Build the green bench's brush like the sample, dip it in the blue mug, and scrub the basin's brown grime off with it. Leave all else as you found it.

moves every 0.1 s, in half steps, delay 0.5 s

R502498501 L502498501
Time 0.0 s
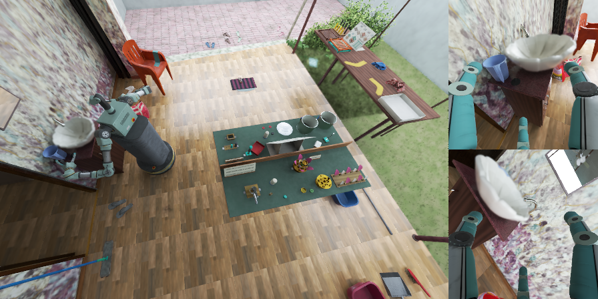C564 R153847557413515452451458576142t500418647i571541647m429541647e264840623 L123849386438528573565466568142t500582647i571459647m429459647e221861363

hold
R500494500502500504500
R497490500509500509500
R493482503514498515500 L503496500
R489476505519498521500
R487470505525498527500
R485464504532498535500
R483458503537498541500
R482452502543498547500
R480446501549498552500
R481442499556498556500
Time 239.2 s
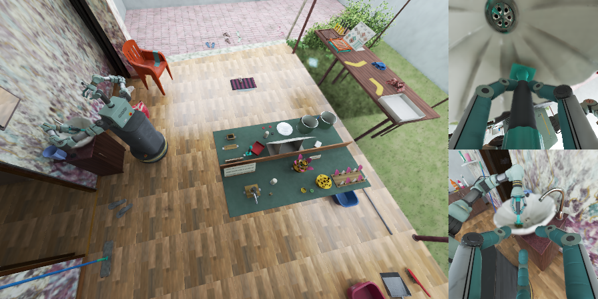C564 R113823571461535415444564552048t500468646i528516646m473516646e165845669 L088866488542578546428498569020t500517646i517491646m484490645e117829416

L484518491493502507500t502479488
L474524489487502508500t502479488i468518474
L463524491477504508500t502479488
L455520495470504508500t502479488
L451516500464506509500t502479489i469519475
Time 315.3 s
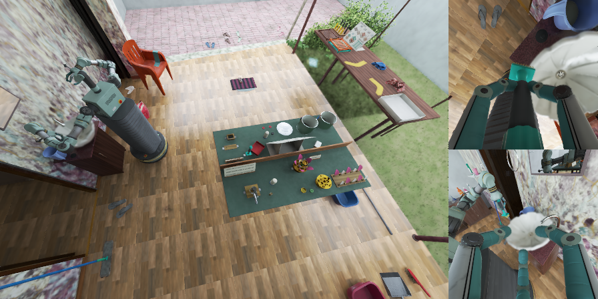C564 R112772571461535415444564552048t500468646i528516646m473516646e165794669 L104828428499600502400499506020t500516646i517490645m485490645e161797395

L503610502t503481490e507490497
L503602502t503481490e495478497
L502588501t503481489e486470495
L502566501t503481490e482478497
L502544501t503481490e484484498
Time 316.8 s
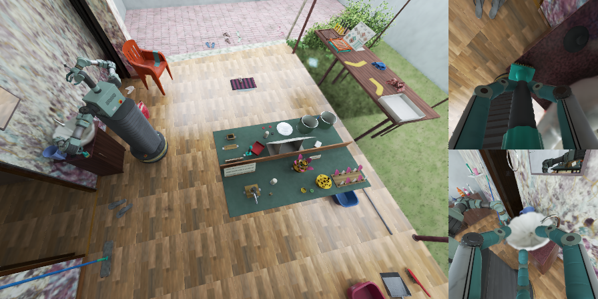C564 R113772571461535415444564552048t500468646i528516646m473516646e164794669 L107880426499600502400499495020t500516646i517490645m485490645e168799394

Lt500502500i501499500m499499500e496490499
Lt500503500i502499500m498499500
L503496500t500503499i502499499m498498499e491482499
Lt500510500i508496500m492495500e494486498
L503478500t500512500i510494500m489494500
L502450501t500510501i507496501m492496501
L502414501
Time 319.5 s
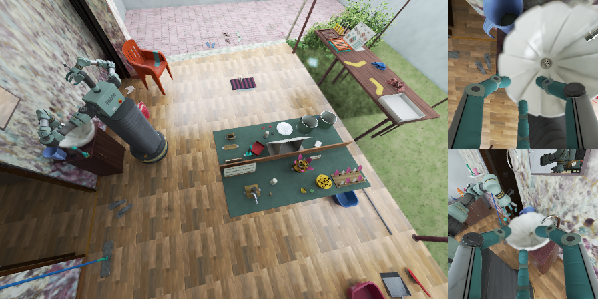C564 R112772571461535415444564552048t500468646i528516646m473516646e164794669 L088824462474596489436491576049t500533646i528483647m472483646e130780407

L475466553490538508500
L486478534494524505500
L494488515
hold
hold
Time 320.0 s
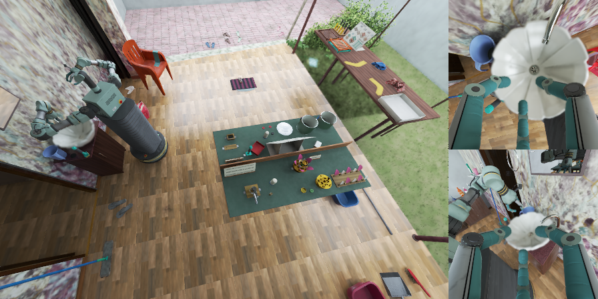C564 R112772571461535415444564552048t500468646i528516646m473516646e164794668 L078814480461592493476497597049t500533646i528483647m472483646e116772418

hold
hold
hold
hold
hold
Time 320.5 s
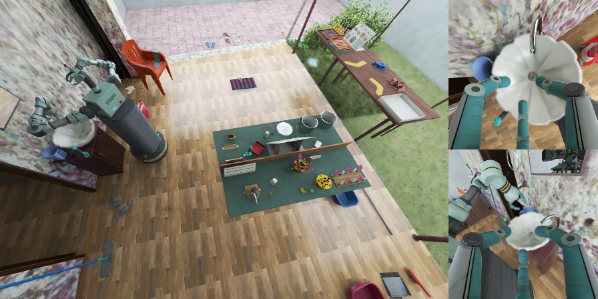C564 R112772571461535415444564552048t500468646i528516646m473516646e164794668 L075810486457590495490501599049t500533646i528483647m472483646e114770421

hold
hold
hold
hold
hold
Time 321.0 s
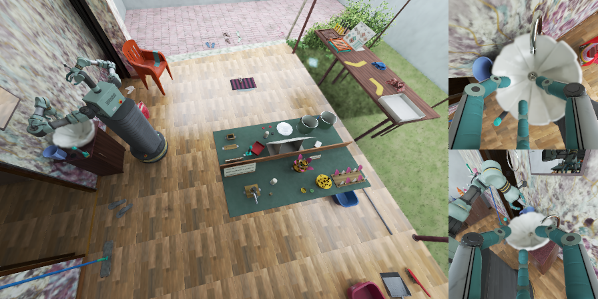C564 R112772571461535415444564552048t500468646i528516646m473516646e164794668 L075810486457590495490500599049t500533646i528483647m472483646e114770421

hold
hold
hold
hold
hold
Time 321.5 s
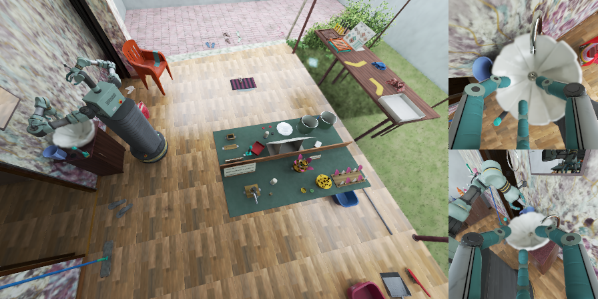C564 R112772571461535415444564552048t500468646i528516646m473516646e164794668 L075810486457590495489500599049t500533646i528483647m472483646e114770421

done
